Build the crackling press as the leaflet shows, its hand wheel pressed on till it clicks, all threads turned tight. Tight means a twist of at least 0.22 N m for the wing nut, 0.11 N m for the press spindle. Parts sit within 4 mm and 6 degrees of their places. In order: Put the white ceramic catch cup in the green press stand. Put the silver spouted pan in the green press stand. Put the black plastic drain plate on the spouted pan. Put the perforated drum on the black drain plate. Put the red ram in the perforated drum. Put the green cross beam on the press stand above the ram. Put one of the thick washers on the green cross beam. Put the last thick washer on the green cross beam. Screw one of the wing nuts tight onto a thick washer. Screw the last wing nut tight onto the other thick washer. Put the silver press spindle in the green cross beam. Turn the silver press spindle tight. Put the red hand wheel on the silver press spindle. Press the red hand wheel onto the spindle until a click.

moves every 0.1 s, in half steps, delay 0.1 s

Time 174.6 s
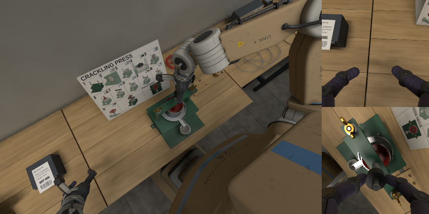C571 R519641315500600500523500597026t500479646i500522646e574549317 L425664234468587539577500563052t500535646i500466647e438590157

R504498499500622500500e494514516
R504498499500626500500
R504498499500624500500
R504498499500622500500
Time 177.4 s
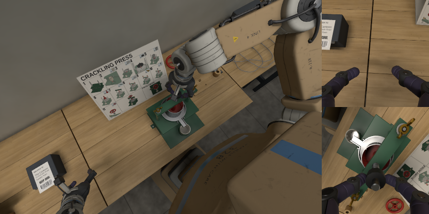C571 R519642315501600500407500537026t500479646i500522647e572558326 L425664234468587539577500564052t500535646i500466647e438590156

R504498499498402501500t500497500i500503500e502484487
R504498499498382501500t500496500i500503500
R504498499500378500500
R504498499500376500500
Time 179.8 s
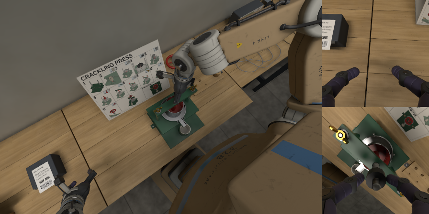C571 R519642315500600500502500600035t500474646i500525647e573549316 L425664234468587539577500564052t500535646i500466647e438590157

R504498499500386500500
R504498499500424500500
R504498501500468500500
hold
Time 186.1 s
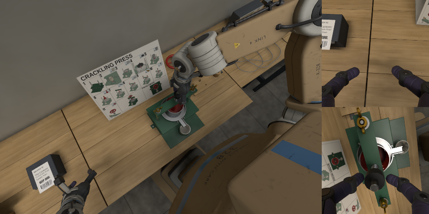C571 R519643315500600500550500413035t500473646i500525647e573550317 L425664234468587538577500564052t500535646i500466647e438590157

R504496499500378500500e498504501
R502498499498378501500
R502498501498378501500e496502501
R504498501500376500500
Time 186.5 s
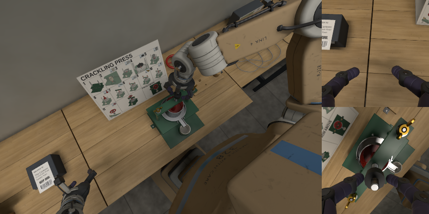C571 R519643315501600500598499481035t500473646i500525647e573550317 L425664234468587539577500564052t500535646i500466647e438590157

R504498499501376502500e497502503
R504498499500376500500
R504498501500378500500e497506503
R502498501500376500500e497506503
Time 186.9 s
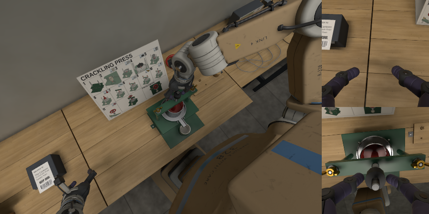C571 R519643315500600500578500563035t500473646i500525647e573549317 L425664234468587539577500564052t500535646i500466647e438590157

R502498499500378500500
R504496499500376500500e497500497
R504496499500376500500
R504498501498376501500
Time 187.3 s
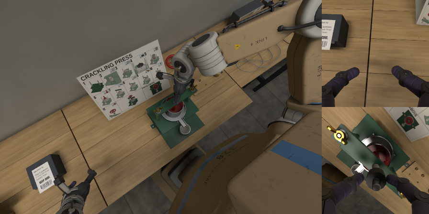C571 R519643315500600500502500600035t500473646i500525647e573549317 L425664234468587539577500564052t500535646i500466647e438590156

R504498501500386500500
R504498499500424500500
R502498499500470500500
hold
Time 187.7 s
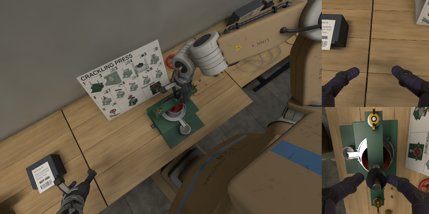C571 R519643315500600500449500586035t500473646i500525647e573548314 L425664234468587539577500564052t500535646i500466647e438590156

hold
R504498501500506500500t500505500i500494500
R504498499500510500500
R504498499500518500500t500505500i500494500
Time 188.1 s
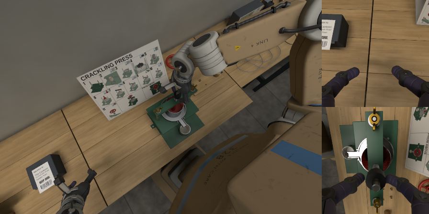C571 R519643315500600500452500588030t500477646i500523647e573548314 L425664234468587539577500564052t500535646i500466647e438590157

R504498499500528500500i500499499
R504498499501548502500t500508497i500485495
R504498499501570502500t500517493i500472488
R504498501500590500500t500523489i500463481
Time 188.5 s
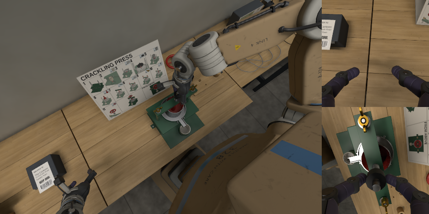C571 R519643315500600500483500598026t500479646i500522647e573549316 L425664234468587539577500564052t500535646i500466647e438590156

R504498499500604500500t500522490i500464482
R504498499500612500500t500522490
R504498499500614500500
R504498499500616500500
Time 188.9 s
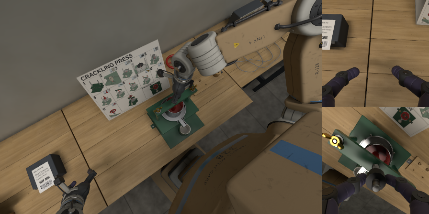C571 R519644315500600500556500583025t500480645i500521647e572552320 L425664234468587539577500564052t500535646i500466647e438590156

R506498498500612500500
R506498498501612502500
R506498498500614500500
R506498498500616500500
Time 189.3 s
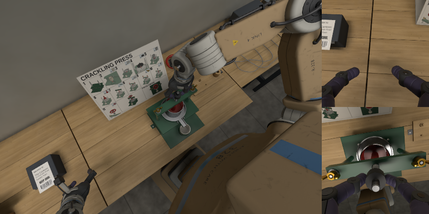C571 R519644315500600500598500519025t500479645i500521647e572556324 L425664234468587539577500564052t500535646i500466647e438590156

R503498497500614500500e492514509
R503498497500612500500
R503498497500614500500
R503498497500616500500e492514509
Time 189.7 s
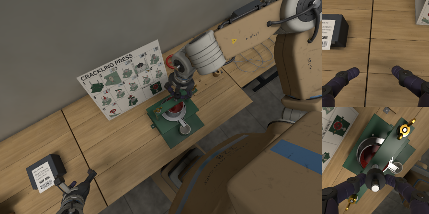C571 R519644315500600500581500442025t500479645i500520646e571559327 L425664234468587539577500563052t500535646i500466647e438590156

R503498497500614500500e496502499
R503498497500614500500
R503498497500608500500e497500497
R504498499500596500500
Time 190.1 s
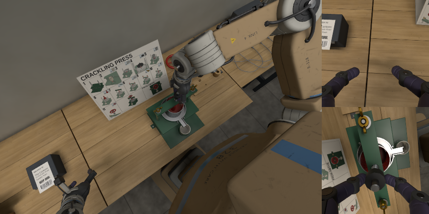C571 R519644315500600500515500401025t500479645i500520646e571560327 L425664234468587539577500564052t500535646i500466647e438590156

R504496499500582500500
R504498499500576500500e498500499
R504498499500572500500e500492494
R504496499500572500500
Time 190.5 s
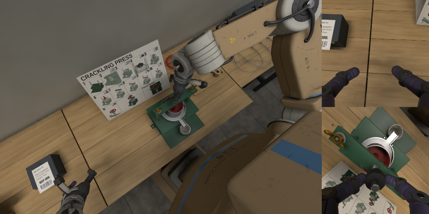C571 R519644315500600500460500408025t500479645i500520646e571560327 L425664234468587539577500564052t500535646i500466647e438590156

R504498499500572500500
R504498499501572502500e498502501
R504496499501572502500e500494494
R504496499500574500500
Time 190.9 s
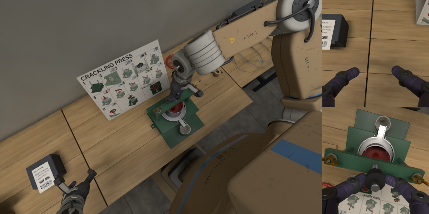C571 R519645315500600500421500439025t500479645i500520646e571560327 L425664234468587538577500564052t500535646i500466647e438590156

R504498499500572500500
R504496499500554500500e496502501
R502498501500482500500
hold
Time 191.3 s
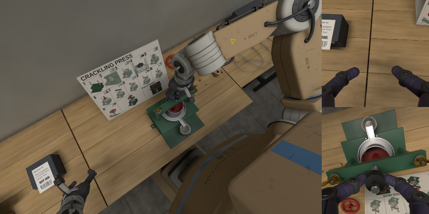C571 R519645314501600500407500462024t500479645i500520646e571560327 L425664234468587539577500564052t500535646i500466647e438590156

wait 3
R501496504t500514495i500479492
Rt500503499i500496499
Rt500498500i500502500
Rt500496500i500503500
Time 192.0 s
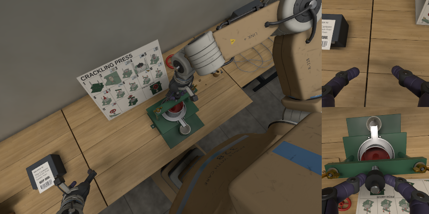C571 R519644315501600500411501454027t500478646i500521647e571560327 L425664234468587539577500564052t500535646i500466647e438590157

Rt500494500i500506500
Rt500494500i500507500
Rt500497500i500505500
Ri500502500
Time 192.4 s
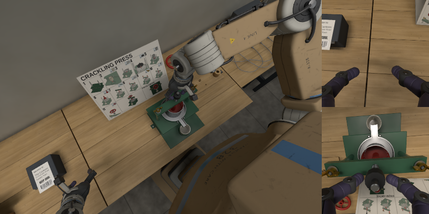C571 R519644315501600500412500453040t500471646i500527647e571560327 L425664234468587538577500564052t500535646i500466647e438590157

R504494501t500498501i500502500
R504478501
R504460501t500498500
R503444503500496500500e512466471
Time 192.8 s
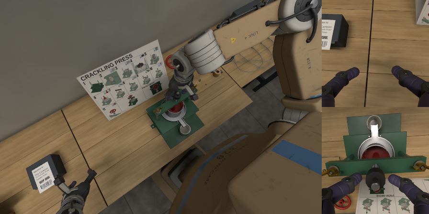C571 R519642315500600500412500453044t500469646i500530647e572558326 L425664234468587539577500564052t500535646i500466647e438590156

R499442511498490501500e511464466
R496462535495470497500
R493492561492450494500
R494524583489428491500
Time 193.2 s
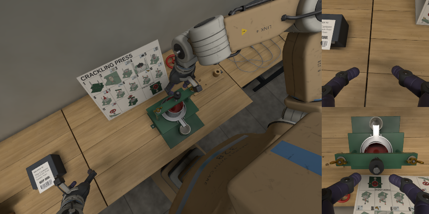C571 R518633320502600498419500441045t500469646i500530647e572553321 L425664234468587539577500564052t500535646i500466647e438590157

R499542594490414488500e441538491
R509548593494402487500e434548490
R518552587495398485500e433554487
R520554582499398484500e443560490
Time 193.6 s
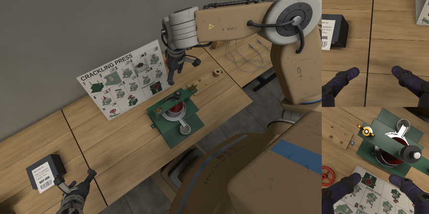C571 R518641338513599495467500405045t500469646i500530647e561562319 L425664234468587538577500564052t500535646i500466647e438590156

R523556583504396484500e451568502
R523558583506398486500e467564514
R523558583510398484500e488548522
R525558582512398486500e510530533
